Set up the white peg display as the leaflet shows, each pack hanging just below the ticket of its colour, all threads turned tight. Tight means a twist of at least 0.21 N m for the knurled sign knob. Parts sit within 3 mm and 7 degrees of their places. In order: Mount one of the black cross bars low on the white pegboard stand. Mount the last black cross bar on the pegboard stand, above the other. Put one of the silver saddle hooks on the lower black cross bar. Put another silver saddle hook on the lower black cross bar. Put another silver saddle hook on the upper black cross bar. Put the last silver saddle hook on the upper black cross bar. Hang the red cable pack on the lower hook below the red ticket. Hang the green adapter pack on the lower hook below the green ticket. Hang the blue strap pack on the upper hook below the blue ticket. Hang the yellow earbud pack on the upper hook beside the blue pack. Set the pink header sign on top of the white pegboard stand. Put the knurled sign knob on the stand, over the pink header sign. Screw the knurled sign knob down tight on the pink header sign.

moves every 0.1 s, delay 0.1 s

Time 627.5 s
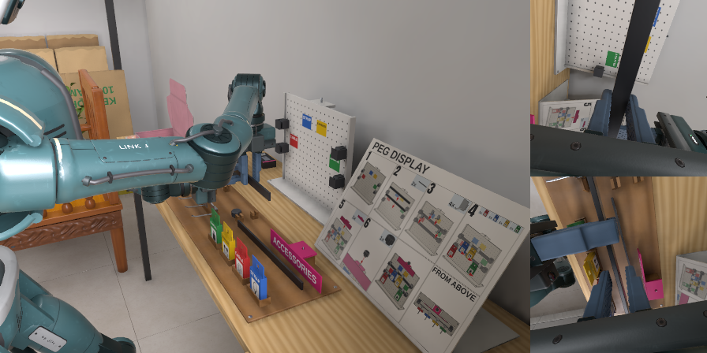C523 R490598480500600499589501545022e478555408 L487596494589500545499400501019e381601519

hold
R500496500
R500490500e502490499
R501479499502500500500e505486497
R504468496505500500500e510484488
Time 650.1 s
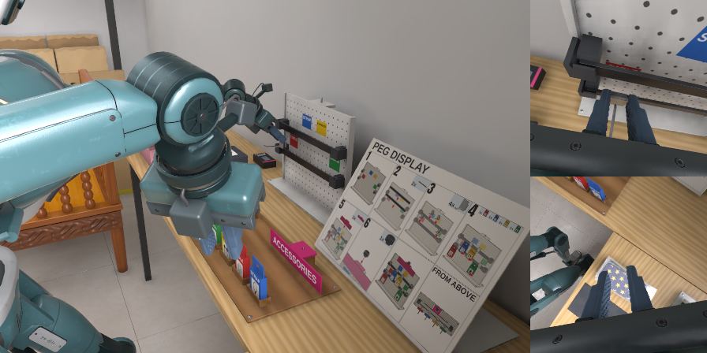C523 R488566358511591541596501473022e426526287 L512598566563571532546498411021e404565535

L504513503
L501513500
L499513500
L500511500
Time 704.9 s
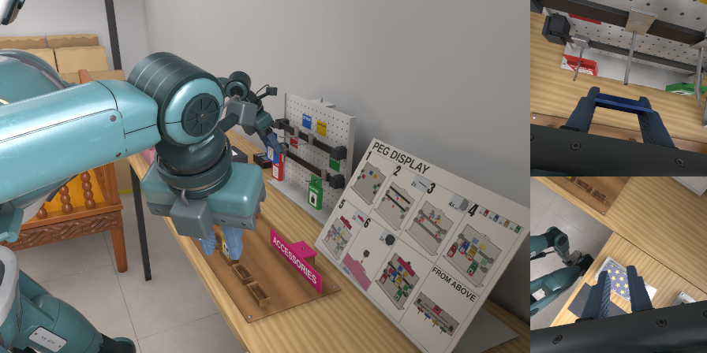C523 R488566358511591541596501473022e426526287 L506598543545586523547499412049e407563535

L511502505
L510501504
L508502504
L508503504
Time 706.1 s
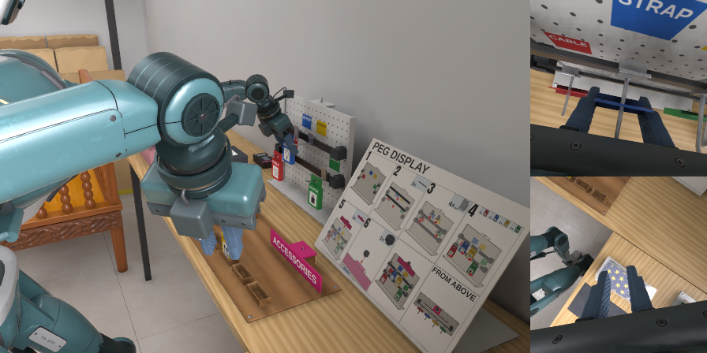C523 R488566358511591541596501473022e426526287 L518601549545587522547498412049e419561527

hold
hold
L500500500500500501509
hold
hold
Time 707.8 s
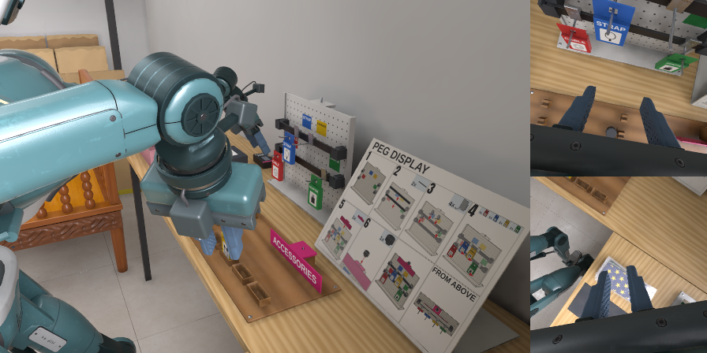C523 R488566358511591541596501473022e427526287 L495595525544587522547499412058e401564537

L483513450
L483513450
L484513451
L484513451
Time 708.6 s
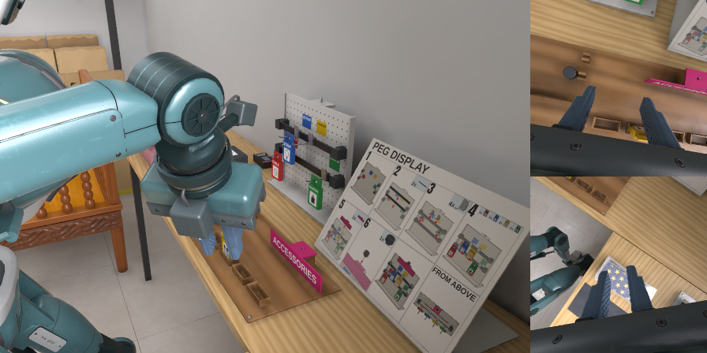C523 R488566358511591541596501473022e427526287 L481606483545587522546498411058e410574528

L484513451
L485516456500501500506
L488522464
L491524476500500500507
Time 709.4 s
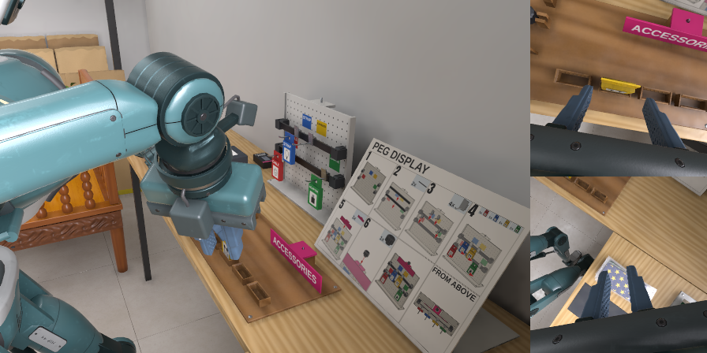C523 R488566358511591541596501473022e426526287 L474619462545587522546499411066e417584517

hold
L502504501
L504508502
L507515504500499501500
L509519505
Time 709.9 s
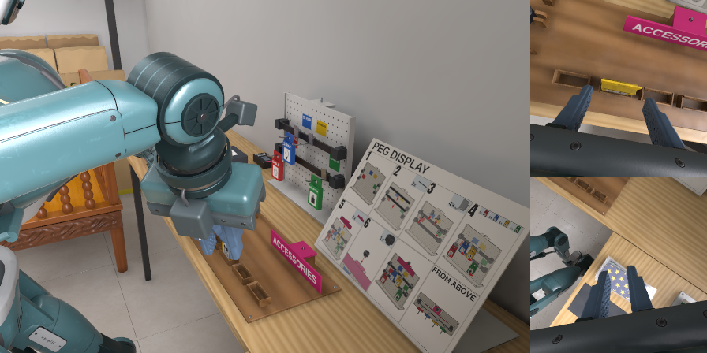C523 R488566358511591541596501473022e426526287 L475621462545587522546499411066e417585517

L510520505500499500500
L508517504
L507514503
L505510502
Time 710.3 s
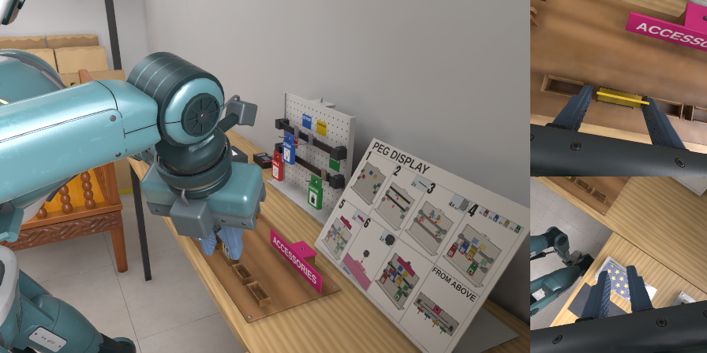C523 R488566358511591541596501473022e426526287 L479629464544587522547499412066e416586516

L503505501
hold
L500500500
L500500500500500500481
hold
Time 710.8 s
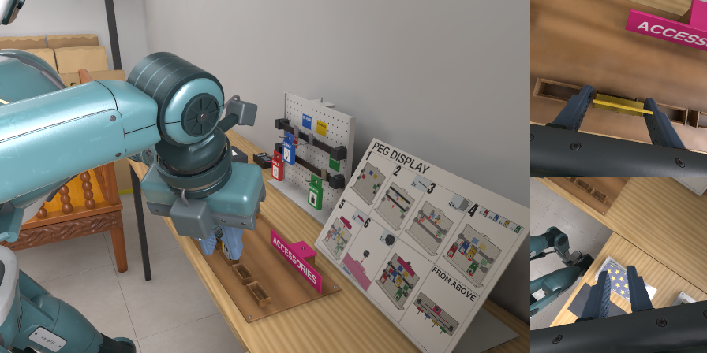C523 R488566358511591541596501473022e426526287 L480631465544587522547499412066e416587516

hold
hold
hold
hold
L500493500500500500497
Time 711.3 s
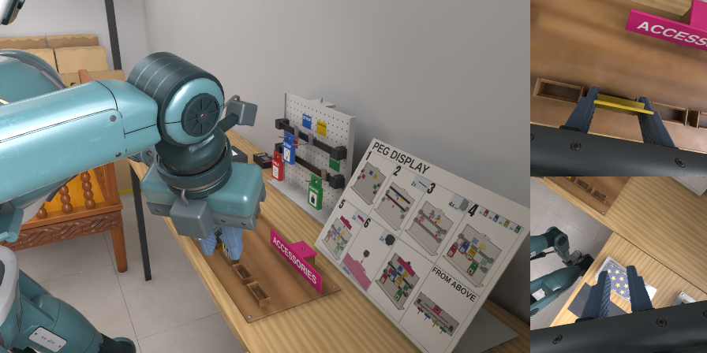C523 R488566358511591541596501473022e426526287 L480631465544587522547499412049e416587516

L500486500
L500477500
L502471501
L513468506
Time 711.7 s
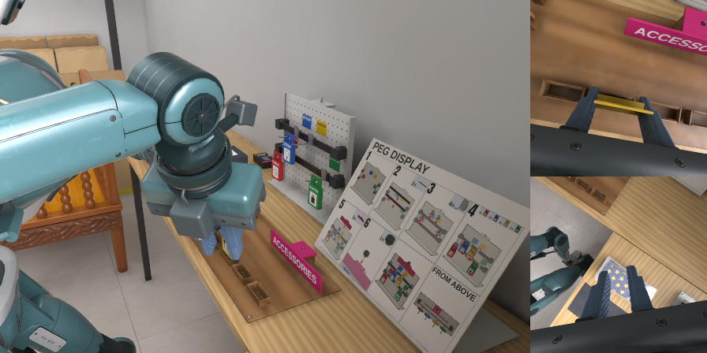C523 R488566358511591541596501473022e426526287 L480623465544587522547499412049e418584517

L526469514
L533475525
L533480534
L526483543
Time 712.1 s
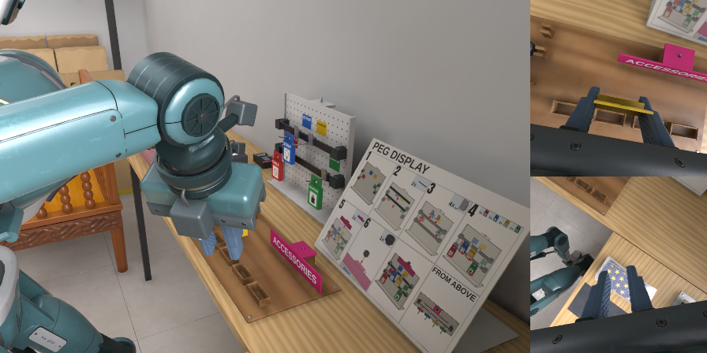C523 R488566358511591541596501473022e426526287 L490613472544587522547499412049e421576519

L518483549
L513483551
L512482552
L511483551
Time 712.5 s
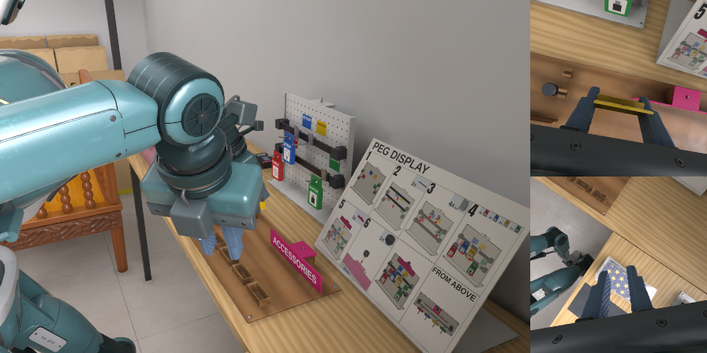C523 R488566358511591541596501473022e426526287 L498605493544587522547499412049e415570527

L512483551
L514485549
L518488546
L524494538
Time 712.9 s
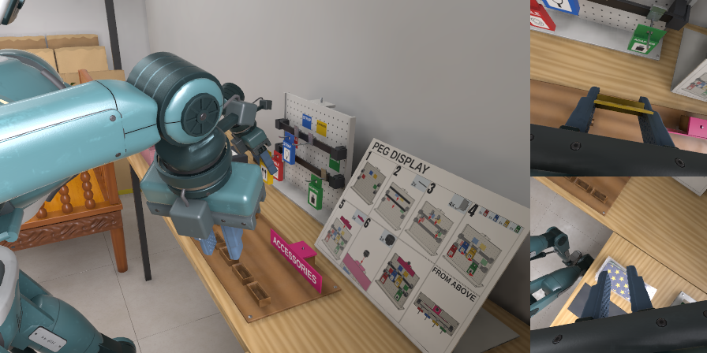C523 R488566358511591541596501473022e426526287 L503598514544587522547499412049e411564532

L528499530
L525502519
L517503510
L509502503
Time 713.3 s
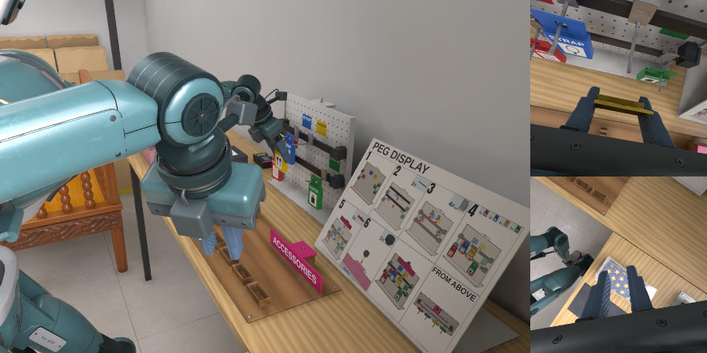C523 R488566358511591541596501473022e426526287 L513598525544587522547499412049e417563528

hold
L500500500
hold
hold
hold
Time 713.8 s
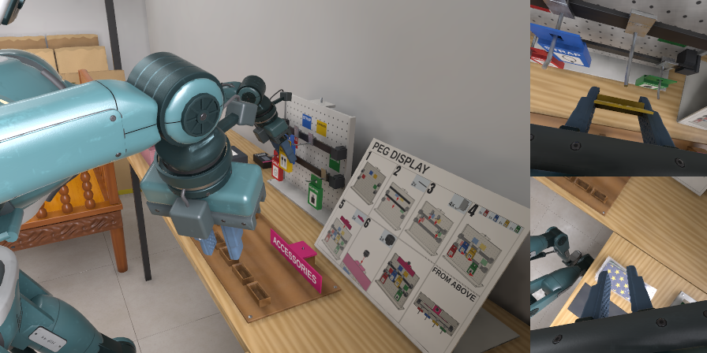C523 R488566358511591541596501473022e426526287 L514598526545587523547499412049e417563528

L504501502
L508502504
L510502505
L510502505
L509502504
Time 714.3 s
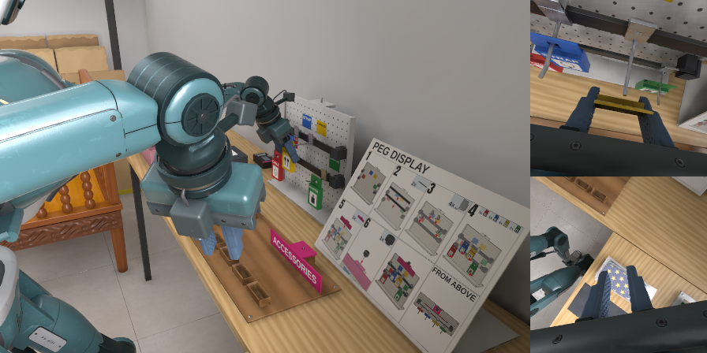C523 R488566358511591541596501473022e426526287 L518599527545587523547499412049e420563526

L508503504
L509503504
L510503505
L512502506
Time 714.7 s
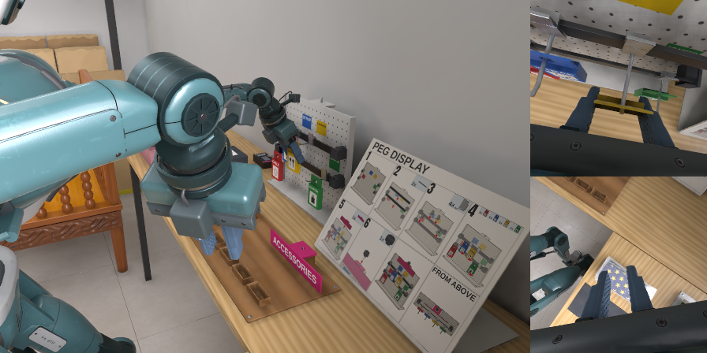C523 R488566358511591541596501473022e426526287 L521600529545587523547499412049e423562524

L513501506
L511501506500500500500
L508503504
hold
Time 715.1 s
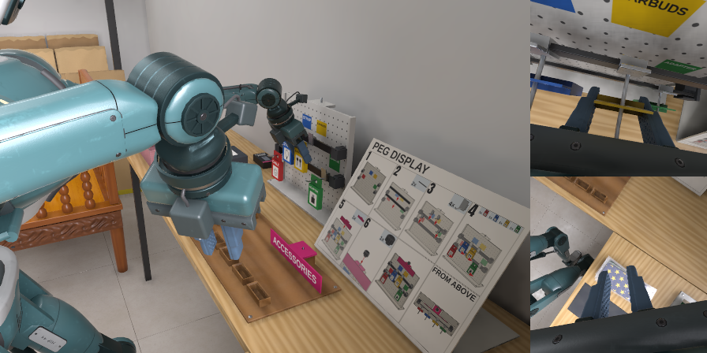C523 R488566358511591541596501473022e426526287 L526601532544587523547499412049e427561520

L501501501500500500500
hold
hold
L500499500500500500509
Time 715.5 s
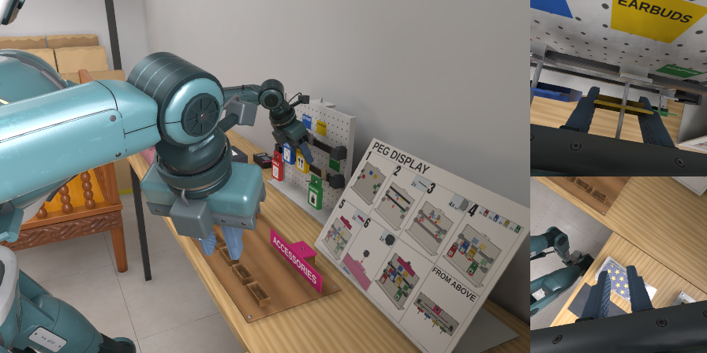C523 R488566358511591541596501473022e426526287 L527601532544587522547499412049e427561520

hold
L500500500
hold
L500500500
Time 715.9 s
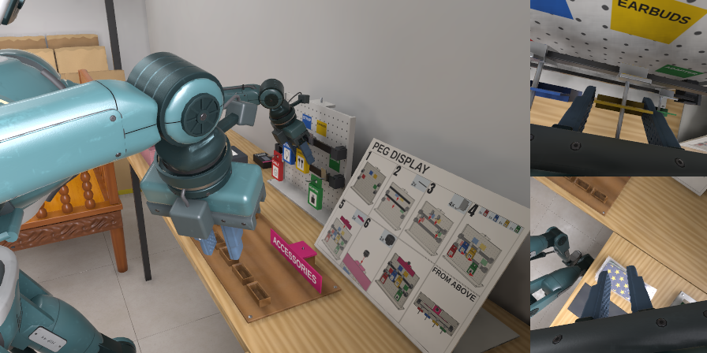C523 R488566358511591541596501473022e426526287 L527601532544587522547499412058e427561520

L497494498
L493487496
L483480492
L472479486
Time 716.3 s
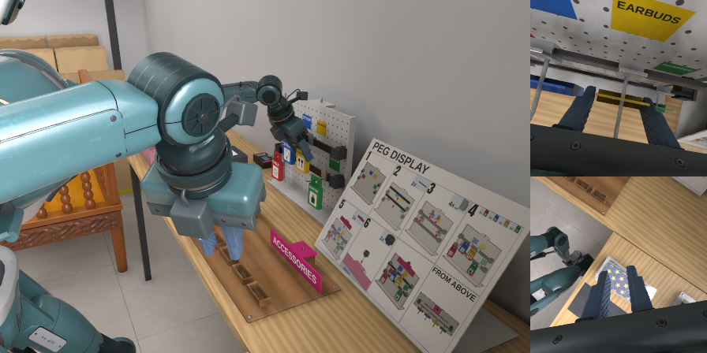C523 R488566358511591541596501473022e426526287 L523596530544587522547499412058e425560523

L464485476
L463494466
L475504456499500502500
L490511448
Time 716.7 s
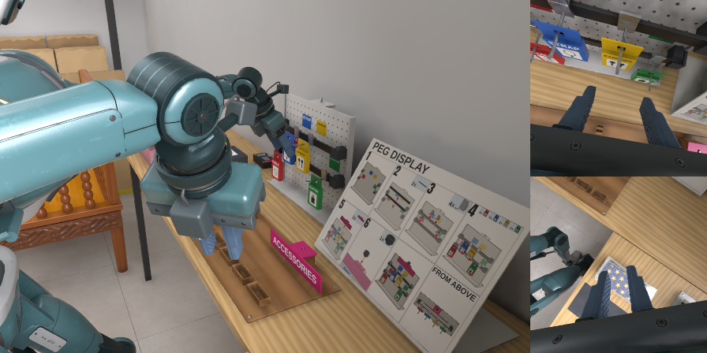C523 R488566358511591541596501473022e427526287 L510593514544587522547499412058e417562529

L501516443499501502500
L504516444
L505515445499500502500
L505516444499500502500
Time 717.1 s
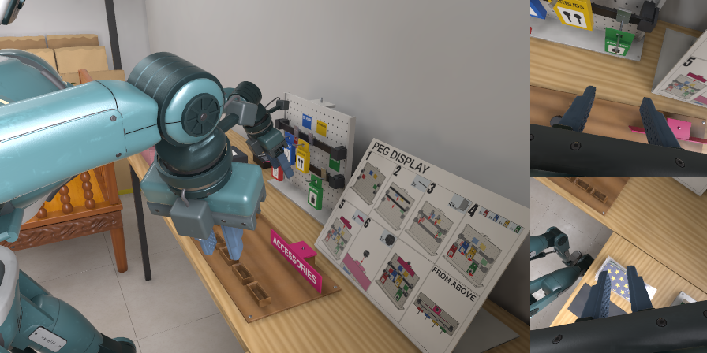C523 R488566358511591541596501473022e427526287 L511599494542588521547499412058e425566520

L505516444
L504516445500501501500
L504515445499501501500
L505515447499500501511
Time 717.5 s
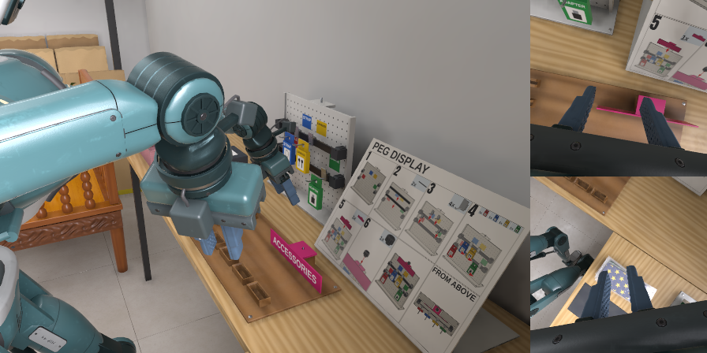C523 R488566358511591541596501473022e427526287 L514606471541589520546499411058e434570507

L504520453499500501500
L503525462500501501513
L501525478
L501518491
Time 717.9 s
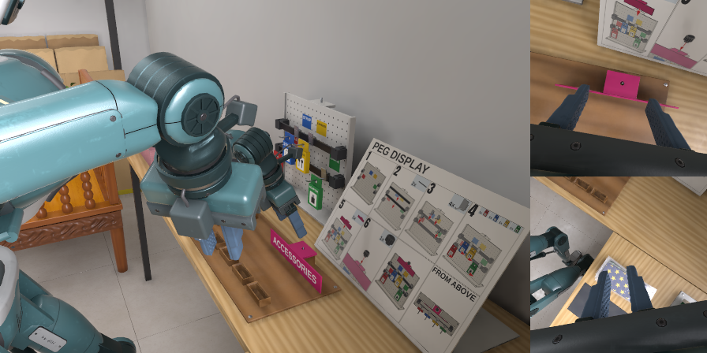C523 R488566358511591541596501473022e426526287 L515615455539590520545499411074e439573495

L500510499
hold
hold
hold
L501503501499499500500
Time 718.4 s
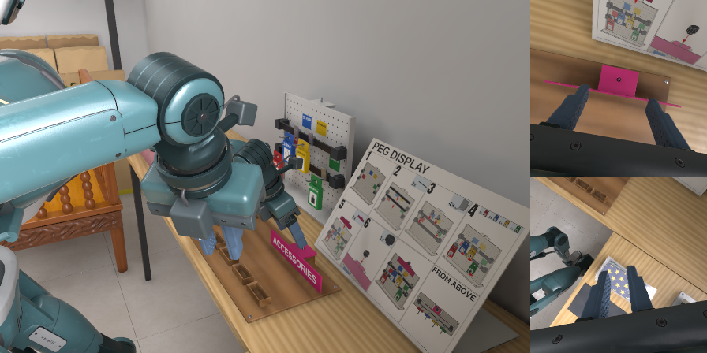C523 R488566358511591541596501473022e426526287 L515618455540590519545499411074e439575495

L503508502
L506514503499499501500
L507517504499499501500
L507516504
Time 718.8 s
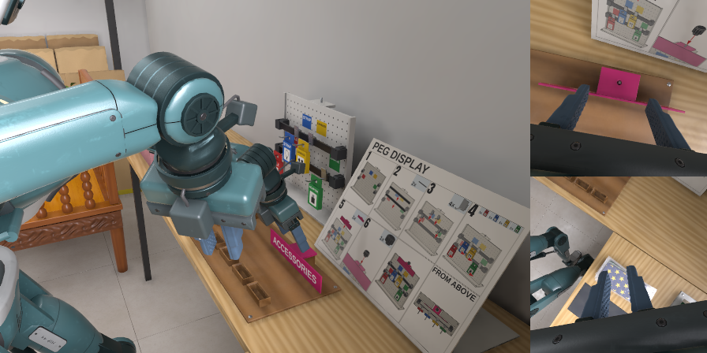C523 R488566358511591541596501473022e426526287 L517623456538590519547498412074e438576493

L506514503
L505510502
L503508501
hold
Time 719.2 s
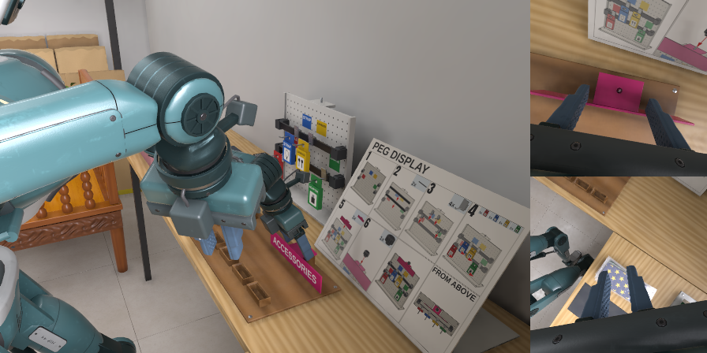C523 R488566358511591541596501473022e426526287 L519628457538590519547498412074e438577492

L501502500
hold
L500500500500500500460
L499500500500500500460
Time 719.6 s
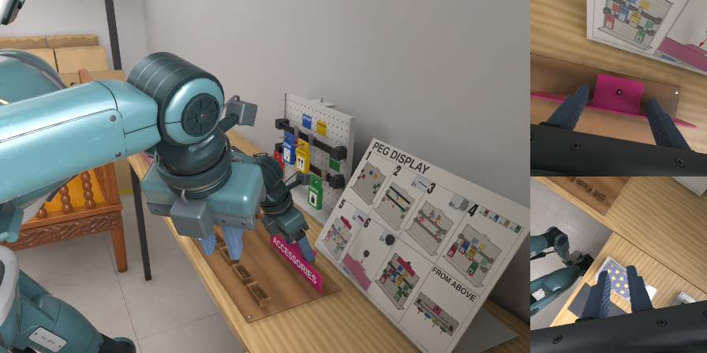C523 R488566358511591541596501473022e426526287 L520628457538590519547498412070e438577492

L500500501500500500460
L500500500500500500460
L500500500500500500490
L500500500500500500490
L500500500500500500490
hold
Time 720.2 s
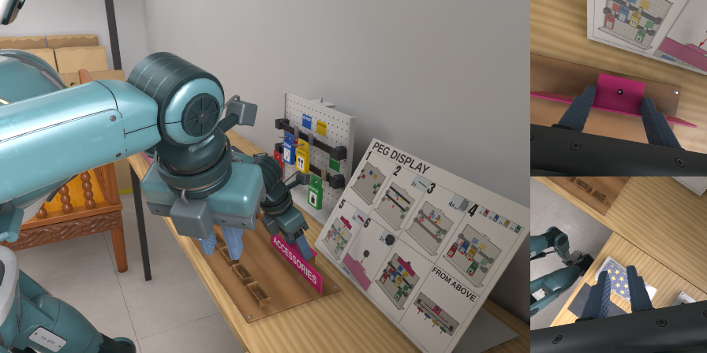C523 R488566358511591541596501473022e426526287 L520628457538590519547498412059e438577492

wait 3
L500494500
L500487500
L501477500
L500469502
L497462510500500501500
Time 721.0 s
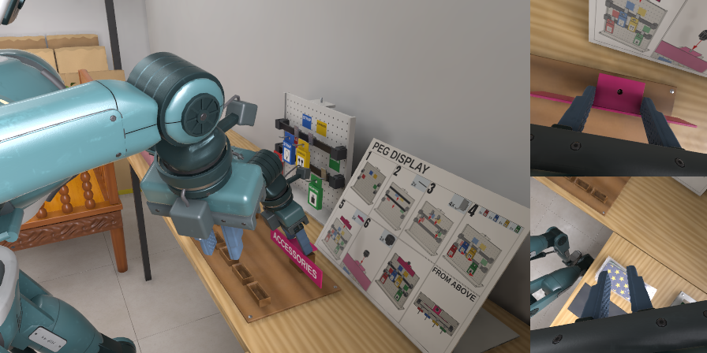C523 R488566358511591541596501473022e426526287 L520621457539590518547498412059e439574493

L492460521
L487467534
L483477543
L481482547
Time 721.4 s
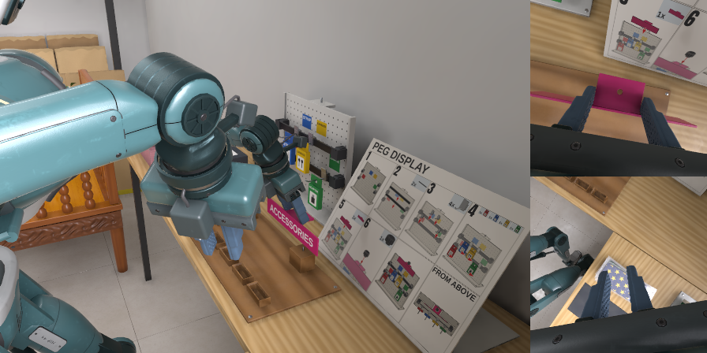C523 R488566358511591541596501473022e426526287 L515607467538591518547498412059e435569505

L481482548
L481482548
L480483548
L480483547
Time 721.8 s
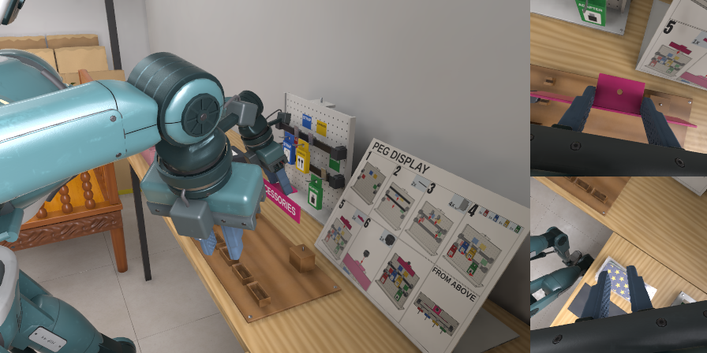C523 R488566358511591541596501473022e426526287 L507599487538591519547498412059e425567520

L481483547
L483484544
L484486539499500500500
L488489528
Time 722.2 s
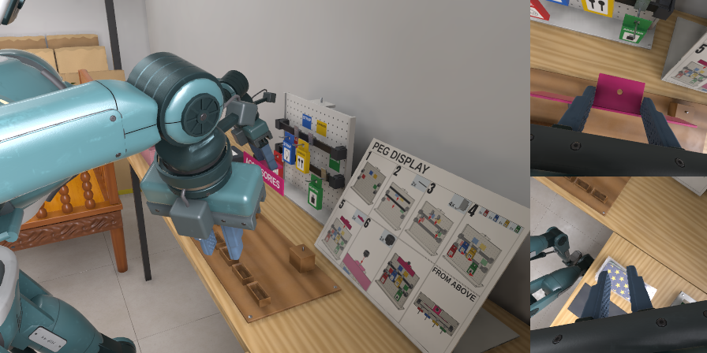C523 R488566358511591541596501473022e426526287 L499592506538591519547498412059e413563531

L493493518
L497497508
hold
hold
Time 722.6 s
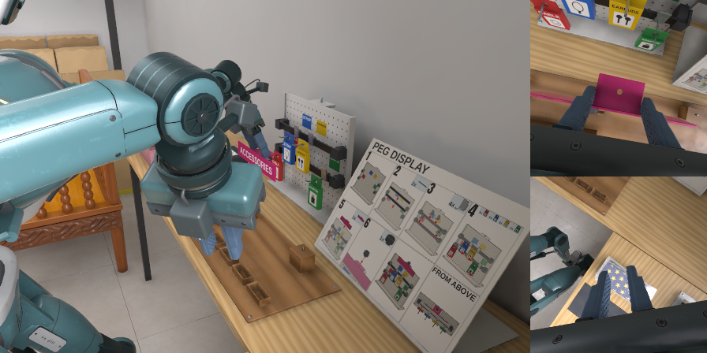C523 R488566358511591541596501473022e426526287 L496590512538591518547498412059e410562533

hold
hold
hold
L500501500
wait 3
